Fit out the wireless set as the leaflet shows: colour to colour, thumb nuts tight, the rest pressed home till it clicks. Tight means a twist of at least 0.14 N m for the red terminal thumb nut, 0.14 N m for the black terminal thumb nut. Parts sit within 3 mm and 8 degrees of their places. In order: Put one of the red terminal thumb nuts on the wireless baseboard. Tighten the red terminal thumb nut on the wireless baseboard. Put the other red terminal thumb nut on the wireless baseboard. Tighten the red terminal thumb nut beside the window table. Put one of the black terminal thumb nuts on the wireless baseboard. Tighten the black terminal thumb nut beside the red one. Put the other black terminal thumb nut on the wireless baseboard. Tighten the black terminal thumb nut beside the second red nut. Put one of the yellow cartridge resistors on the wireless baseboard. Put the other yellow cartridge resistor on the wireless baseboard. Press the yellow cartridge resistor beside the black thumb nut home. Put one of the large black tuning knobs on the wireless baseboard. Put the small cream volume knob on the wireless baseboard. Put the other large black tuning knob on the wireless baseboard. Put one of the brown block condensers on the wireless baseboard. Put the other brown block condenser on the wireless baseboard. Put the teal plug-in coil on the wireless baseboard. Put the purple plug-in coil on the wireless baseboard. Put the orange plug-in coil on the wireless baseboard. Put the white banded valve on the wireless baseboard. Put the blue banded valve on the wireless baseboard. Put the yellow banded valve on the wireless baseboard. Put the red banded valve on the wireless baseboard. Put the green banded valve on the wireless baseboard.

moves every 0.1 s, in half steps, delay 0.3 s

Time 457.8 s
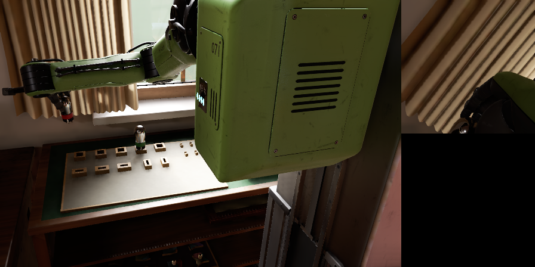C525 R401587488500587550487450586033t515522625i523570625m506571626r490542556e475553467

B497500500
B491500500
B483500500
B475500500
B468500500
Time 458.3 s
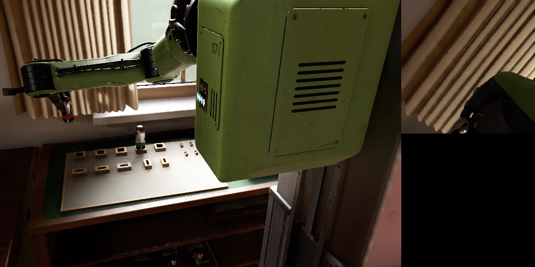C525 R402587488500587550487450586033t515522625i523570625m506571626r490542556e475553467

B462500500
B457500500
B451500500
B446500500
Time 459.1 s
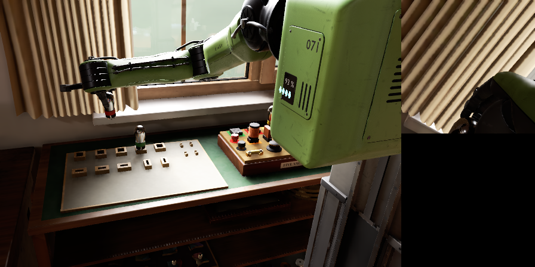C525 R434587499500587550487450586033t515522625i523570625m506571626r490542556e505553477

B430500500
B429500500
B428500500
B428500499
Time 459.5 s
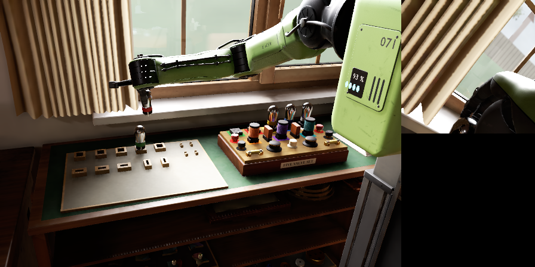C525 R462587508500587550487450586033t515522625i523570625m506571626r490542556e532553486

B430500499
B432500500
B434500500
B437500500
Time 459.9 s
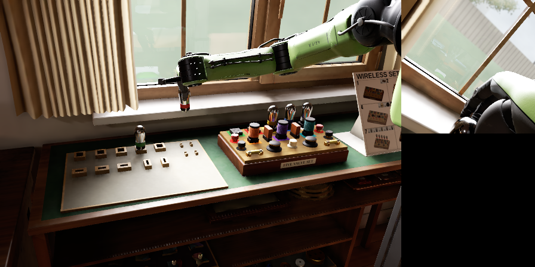C525 R493587518500587550488450586033t515522625i523570625m506571626r490542556e562553496

B441500500
B446500500
B451500500
B456500500
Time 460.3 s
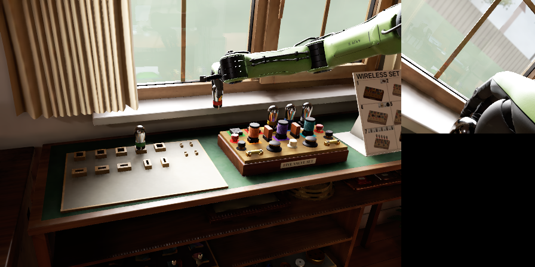C525 R520587527500587550488450586033t515522625i523570625m506571626r490542556e590553505

B462500500
B469500499
B476500499
B483500500
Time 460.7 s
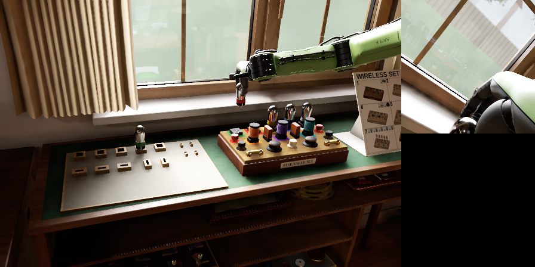C525 R539587534500587550488450586033t515522625i523570625m506571626r490542556e611553512

B490500500
hold
hold
hold
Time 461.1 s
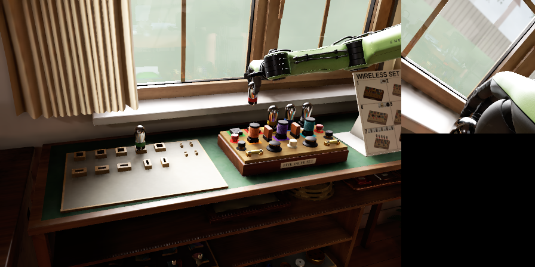C525 R549587537500587550488450586033t515522625i523570625m506571626r490542556e621553516

hold
hold
hold
hold
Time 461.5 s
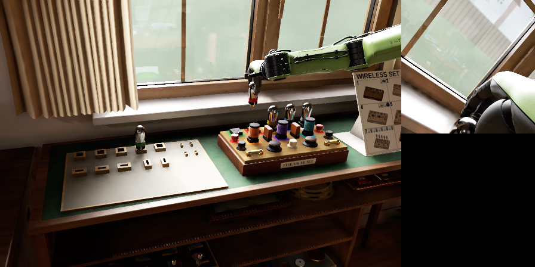C525 R549587537500587550488450586033t515522625i523570625m506571626r490542556e622553516

R502504489500498500500
R507512481499494503500
R510530475496492505500
R511546473491492504500
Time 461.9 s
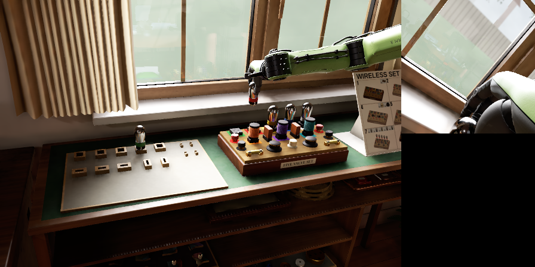C525 R549587537500587550488450586033t515522625i523570625m506571626r490542556e622553516

R508558480489492502500
R507560488489494502500
R503548493491496504500
R502532496494498502500
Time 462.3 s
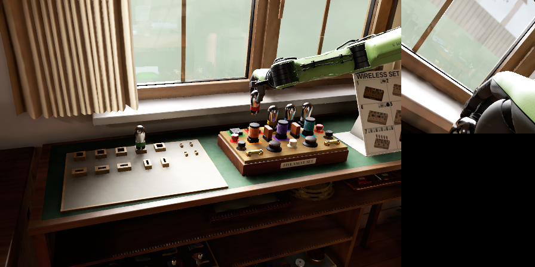C525 R551595532495589546484454587033t515522625i523570625m506571626r490542556e625555516

R501514497
hold
R499500498
hold
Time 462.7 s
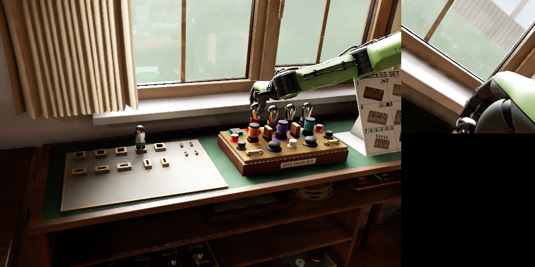C525 R552604530492591541482458589033t515522625i523570625m506571626r490542556e628559515

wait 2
R500500500498502501500
R500504500
R500506500
R499506503
R501508502497500499500t500515497i500494499r500501499
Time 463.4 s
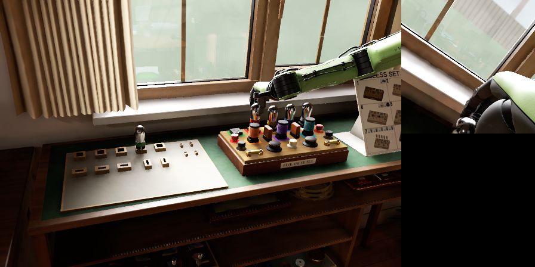C525 R551605530492591540483459589033t515522625i523570625m506571626r490542556e628560515

R500510500
hold
hold
hold
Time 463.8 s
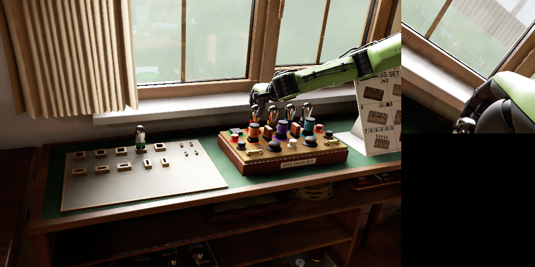C525 R551606531493592539483460590033t515522625i524570625m506571626r490542556e629560514

hold
hold
R502500499
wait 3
R501504502t502522494i499491497m500489496r500500501
R501508502498500501500t503526493i498489497m500487495
R500510500t503527492i498487497m499485495
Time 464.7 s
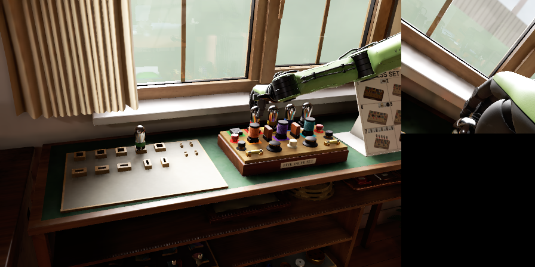C525 R552607531493592539483460590033t514522625i524570626m506571626r490543555e629561514

R501508502t503527492
R501508502
R501508502
hold
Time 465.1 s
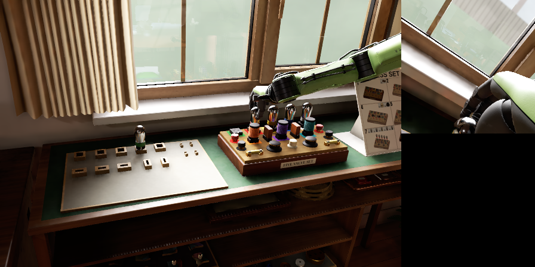C525 R552608531492592538483461591032t514523624i524570625m506571625r490543556e629561514

hold
R500502500
R502498499
R502496499
hold
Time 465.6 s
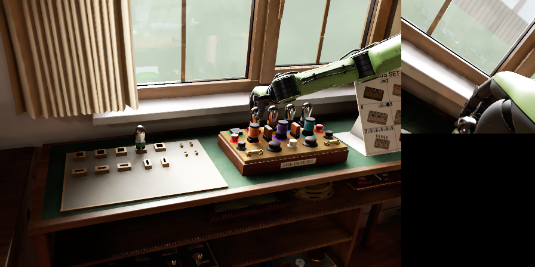C525 R552609531492592538483461591032t514524624i524571626m505572626r490543556e629561514

hold
Rt502513497i499493498m500492497
Rt499500500i500499500m500499500
Rt500499500i500501500m500501500
R501494497t500497500i500503500m500502500
R502482492503502501500t500497500i500503500m500503500
R505468485504500499500t500494500i500505500m500505499r500499502
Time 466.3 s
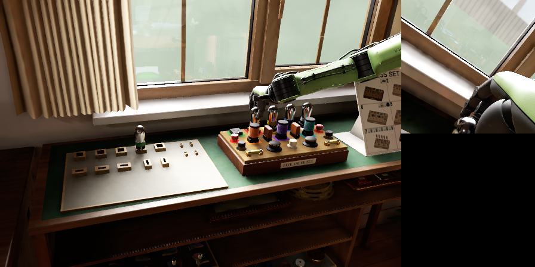C525 R552608531492592538483461591034t514523624i524571626m505572626r490543556e629561514

R512464478507496500500t501495500m501504499r500499505
R517468475509492499500t501497500m501502500r500499505
R513480484i499500500m501500500r500499506
R504494495502498499500r500499505
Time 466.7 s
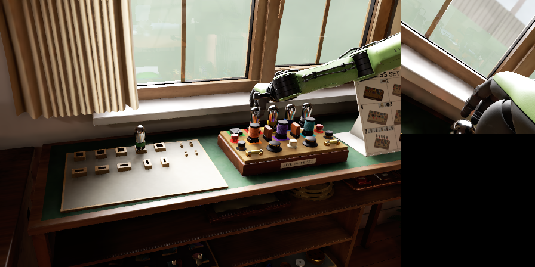C525 R552605529492591540483459590041t514519624i524575626m505576626r490543557e629560515

Rr500499504
R500500500
hold
B505500500
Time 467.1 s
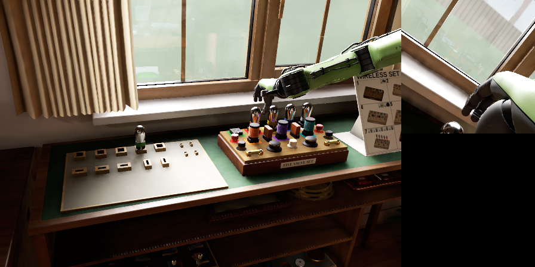C525 R554600526491590543480456588047t515516624i524578626m506578626r490541564e629557517

B514500500
B524500500
B533500500
B542500500
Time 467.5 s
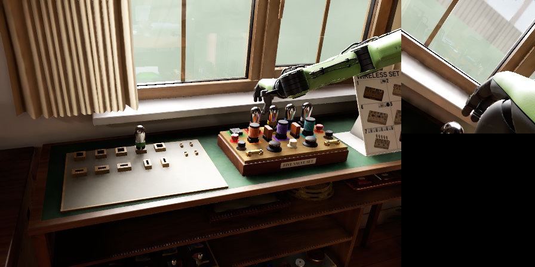C525 R554600526491590543480456588046t515516624i523577626m506578626r490541566e629557516

B549500500
B555500500
B561500499
B565500499
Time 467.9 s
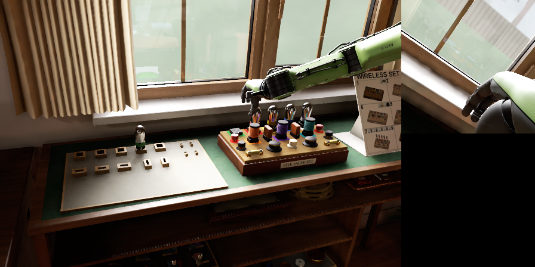C525 R541600521491590543480456588046t515516624i523577626m506578626r490541566e616557512

B567500500
B568500500
B568500500
B566500500
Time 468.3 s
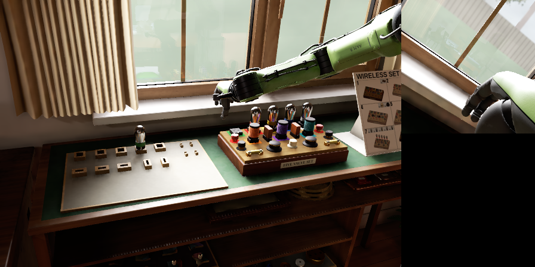C525 R516600513491590543480456588046t515516624i523577626m506578626r490541566e591557504

B563500500
B558500499
B552500499
B545500500
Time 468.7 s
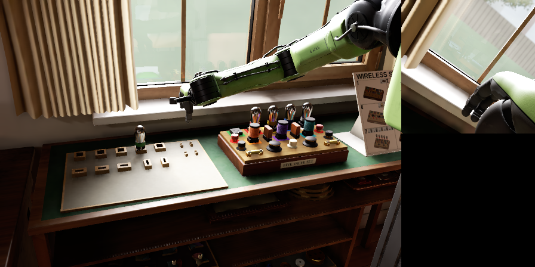C525 R488600504491590543480456588046t515516624i523577626m506578626r490541566e563557495

B536500500
B527500500
B518500500
B508500500
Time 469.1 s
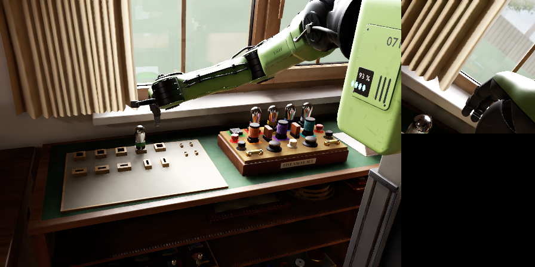C525 R466600497491590543480456588046t515516624i523577626m506578626r490541566e541557488

hold
hold
R497502514503498501500t500499500i500501500 B500500500
R487508530
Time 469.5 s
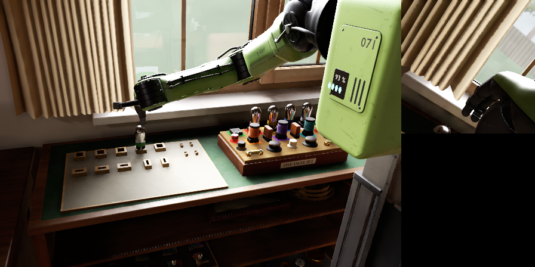C525 R458600494491590543480456588046t515516624i523577626m506578626r490541566e533557485

R481526544502494499500
R483540550499492498500
R490542540496492501500
R494534523496494501500
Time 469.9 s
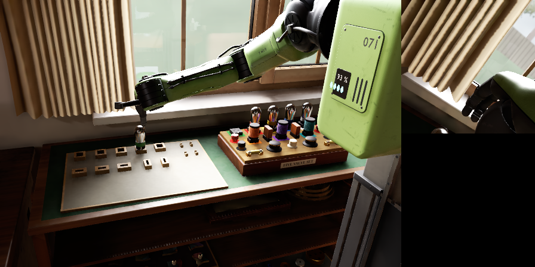C525 R457601498491589544479455587047t515515624i523578626m506578625r490541566e533556486

R497520509
hold
hold
hold
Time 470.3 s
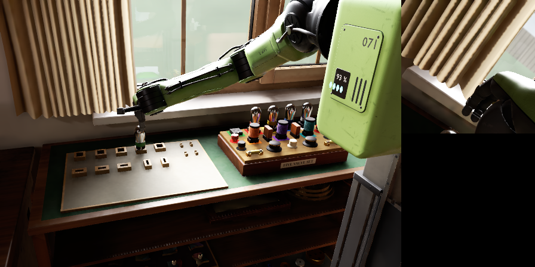C525 R454609506489590542474457587048t515515624i523578626m506578625r490541566e534556486

R498510504498500501500
R496524508496500501500
R493534512493498500500
R496536515493498500500t500504500i500495500m500495500
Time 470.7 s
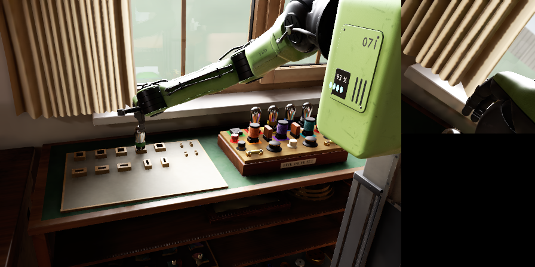C525 R454610507489591541474458587048t515515624i523578626m506578626r490541566e535556486

R497532514494500499500t500511500i500489500m500489500
R498520508496500501500t500505499i500497499m500498499
R499510503t500502500i500497500m500497500
R500506500t501502499i500496499m500497499
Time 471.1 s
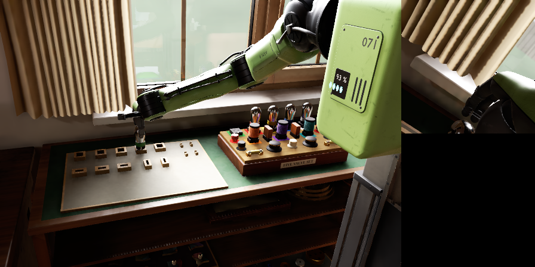C525 R453618509489593536473462589043t515517624i523575626m506575626r490541566e535560484

Rt501508499i500492499m500493499r500500498
Rt501514497i499491498m500492497r500500497
Rt501515498m500492498
Rr500500497
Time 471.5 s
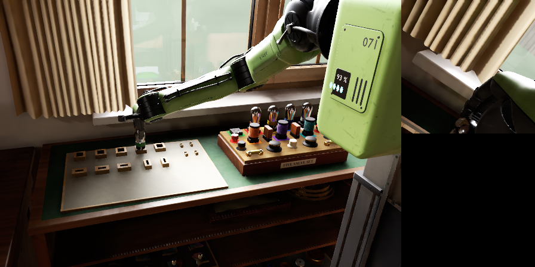C525 R452620510489593535473464589035t515520624i524571625m506572625r490541566e535561483

Rt501510498i499495499m500495499r500500497
Rt501511498
R501498502t501513497i499493499m499493498r500500497
R501490502502500499500t502514497
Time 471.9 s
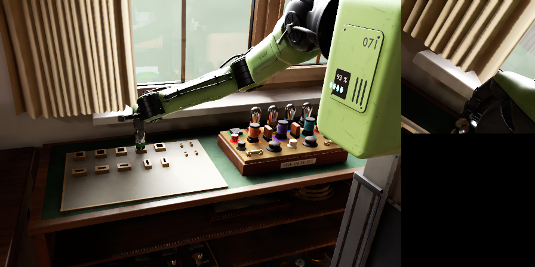C525 R452620510489593535473464589033t515521624i524570625m507571625r490541562e535561483

R500480500504500499500t501512498i499494499m500494498r500501497
R499468498507502500500t501509499i500495499m500495499
R499460498510502501500r500501498
R499446498512502499500t501510498r500501499
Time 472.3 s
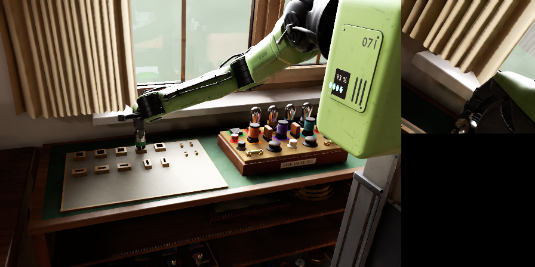C525 R452619510489593536473463589033t515521624i524570626m506571625r490541559e535561483

R498434497514504500500r500501499
R498432497514506500500
R501442497513506501500
R501468497
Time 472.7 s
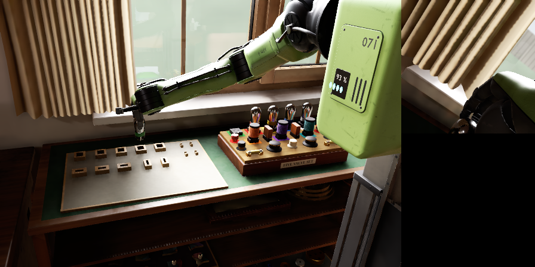C525 R452609510490590543474456586034t515521624i524569625m506570625r490542556e534557485

hold
hold
R500498500
hold
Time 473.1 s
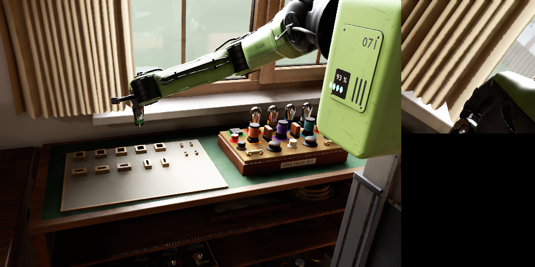C525 R452599510490587549477450584034t515521624i524569625m506570625r490543556e531551487

B498500500
R502500499 B491500500
B481500500
B471500500
B462500500
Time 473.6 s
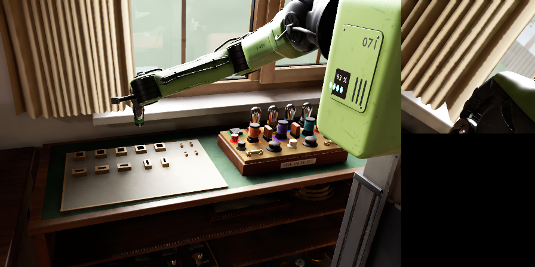C525 R452599510491586549477450583034t515521624i524569625m506570625r490543556e532551487

B453500501
B446500501
B441500500
R503498501 B437500500
